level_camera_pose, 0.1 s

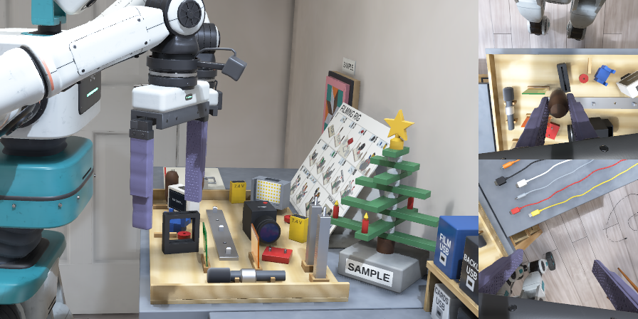R -81 283 881, 0 100 0, -41 0 -91, 128. L -70 343 1318, 0 100 -1, -28 1 96, 33. Base. Camera 535, 1 24 97, 100 -5 0
R480571470500600500459500409128 L482586580500600499472501596033 B500500500

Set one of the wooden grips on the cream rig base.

L485586594500600500448500585018
